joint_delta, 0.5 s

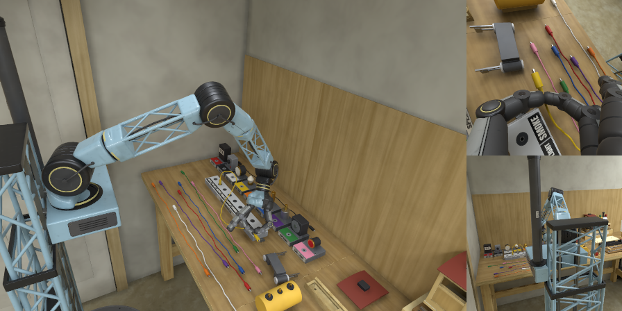R joints 15 62 19 87 -47 73 -125, 681 -156 74, -44 -45 -78, -85 48 20, 0, tips 0 -11 159, 30 102 174, 0 6 162, -30 102 173. Torso joints 664. Base. Camera 112 -981 973, 42 77 -47, 89 -46 5

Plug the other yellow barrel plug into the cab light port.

R492479507516504494512500t500513491i500497501m500477484r500497501 B500500500
